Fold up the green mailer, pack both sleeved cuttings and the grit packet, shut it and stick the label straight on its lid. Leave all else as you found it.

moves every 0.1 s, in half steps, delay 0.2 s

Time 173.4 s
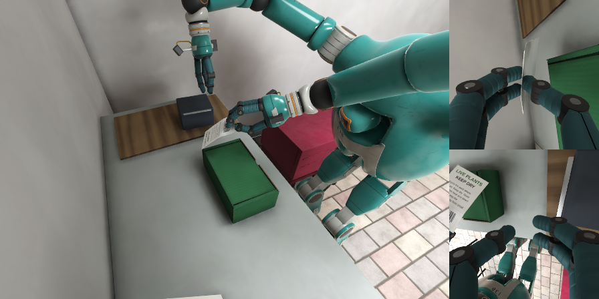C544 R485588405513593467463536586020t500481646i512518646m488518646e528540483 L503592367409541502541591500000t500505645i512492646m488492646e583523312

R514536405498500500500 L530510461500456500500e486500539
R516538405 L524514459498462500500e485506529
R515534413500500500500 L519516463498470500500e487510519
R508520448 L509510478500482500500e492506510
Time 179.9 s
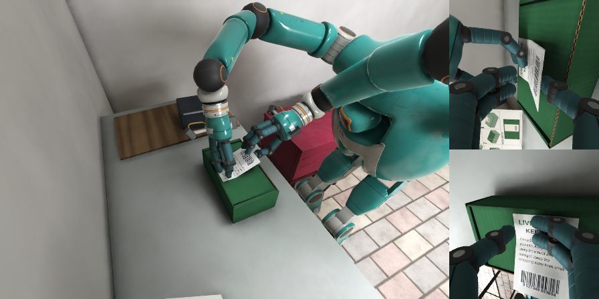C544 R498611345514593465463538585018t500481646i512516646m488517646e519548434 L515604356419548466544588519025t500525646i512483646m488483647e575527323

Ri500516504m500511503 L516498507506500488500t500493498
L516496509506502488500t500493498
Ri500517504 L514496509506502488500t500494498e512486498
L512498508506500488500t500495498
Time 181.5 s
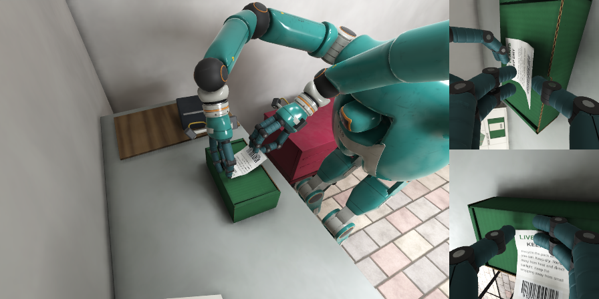C544 R498610344514593465463538585020t500481646i512518646m488518646e519548433 L520605359430565471560576526016t500517645i512483646m488483647e579524318

Lt500501500m500505500
Rm500512504 Lt500501501i500504500m500505500
Ri500518504 Li500504500m500505500
Li500504501m500505500
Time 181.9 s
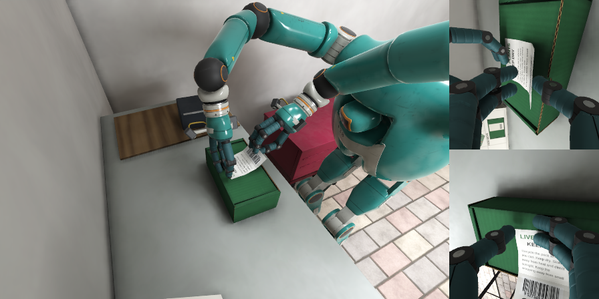C544 R498610344514593465463538585020t500481646i512518646m488518646e519548433 L520605359430565471560576526015t500517645i512486646m488486647e579524318

Li500504500m500505500
Li500505500m500506500
Li500506500m500505500
Lt500497499i500502499m500501499
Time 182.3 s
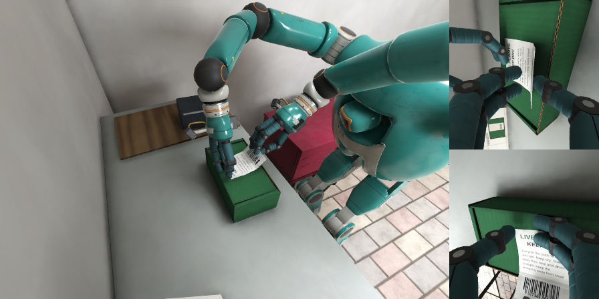C544 R498610344514593465463538585020t500481646i512518647m488518647e519548433 L520605359430565471560576526011t500518646i512490647m488491647e579524318

Lt500493498i500503498m500502498
Lt500490496i500504497m500504497
Lt500490496i500505497m500506497
Rm500511503 Lt500492497i500505498m500506498
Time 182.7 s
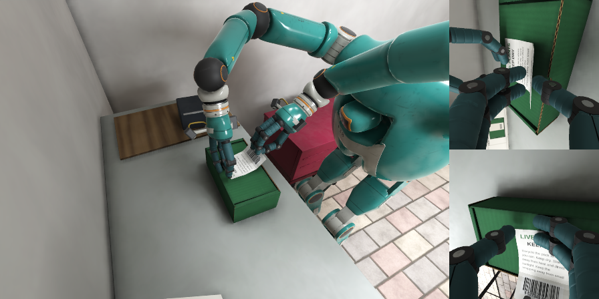C544 R498610344514593465463538585020t500481646i512518647m488518647e519548433 L520605359430565471560576526004t500516645i512494646m488495646e579524318

Lt500494498
hold
Lt500494498i500505498
hold
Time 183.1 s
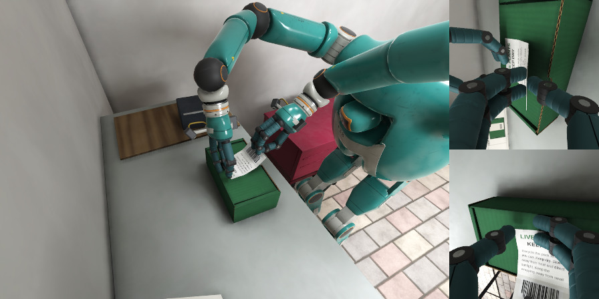C544 R498610344514593465463538585020t500481646i512518647m488518647e519548433 L520605359430565471560576526000t500511643i512496645m488497645e579524318

Lm500505498
Li500505498
Lm500506497
hold
R498522504 Lt500494497
R498516504
R498506504
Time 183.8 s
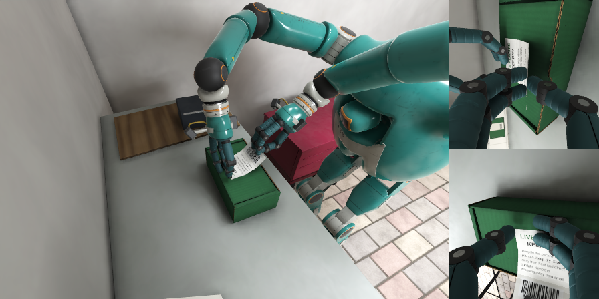C544 R498610344514593465463538585020t500481646i512518647m488518647e519548433 L520605359430565471560576526000t500511644i512497645m488497645e579524318

R498500504
R494496504
R482498497500504498500i500512502m500505501
R470502489500506498500i500508501m500501500
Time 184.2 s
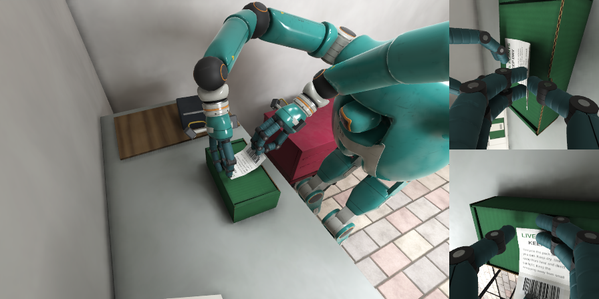C544 R499609344514593465462538585024t500481646i512523648m488523648e519547433 L520605359430565471560576526000t500511643i512497645m488498645e579524318

R474510491i500504501m500494499
R488514494500502500500i500494499m500492498
R496516498i500488497m500493498
R500516500i500487497m500495499 L500500500
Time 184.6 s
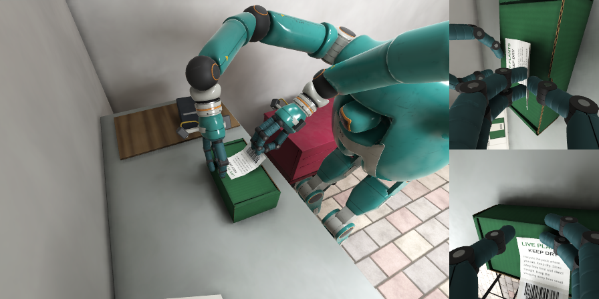C544 R494609343514593465465538586030t500481646i512532650m488525648e519549430 L520605359430565471560576526000t500511643i512497645m488498645e579524318

L496494498
L494486496
Rm500502501 L494482496498500502500
Rm500504502 L494480498496500506500
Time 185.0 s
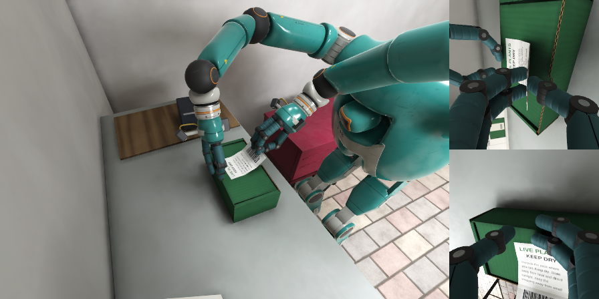C544 R493611343514593465466538586020t500481646i512521647m488515645e519550430 L520605359430565471560576526000t500511643i512497645m488498645e579524318

L494478498496500510500
Rm500506502 L496478498494500512500
Rm500507502 L494480496494500512500e504488512
L494480496494500512500
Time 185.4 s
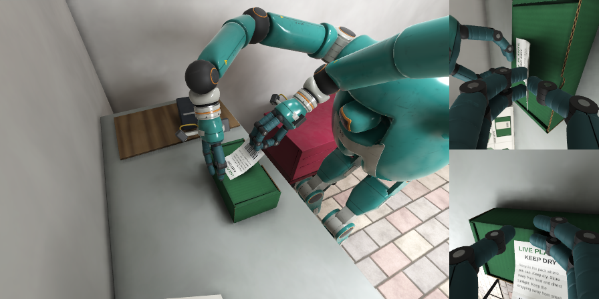C544 R494611343514593465466538586018t500481646i512519647m488514645e519550430 L518600358428562469557579524000t500511643i512497645m488498645e581522318

Rm500508503 L494480496495500514500
Rm500508503 L494482496494500512500e498504498
Rm500509503 L496490498496500508500e496508496
Rm500510503
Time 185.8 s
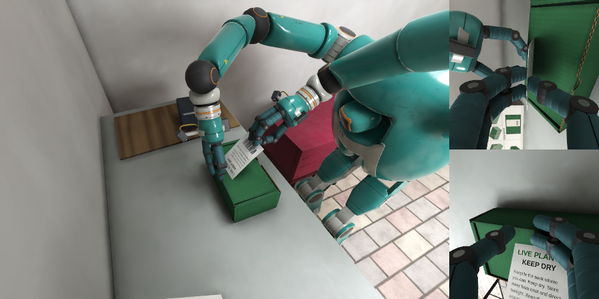C544 R494611343514593465466538586018t500481646i512519647m488515645e519550430 L517595357422553467549585521000t500511643i512497645m488498645e582520320

hold
Rm500511504
R498504502
R498492504m500512504
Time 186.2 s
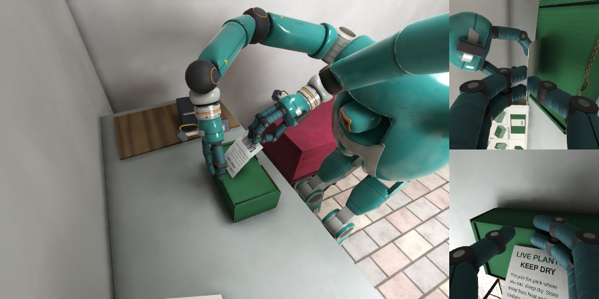C544 R494611342514593465466538586019t500481646i512519647m488515645e519550430 L517593357420550466546587520000t500511643i512497645m488498645e581521319

R494480512m500512503
R484468545
R473462577m500499499e497472566 L498498500
R476464597m500493498 L490498496500506500500
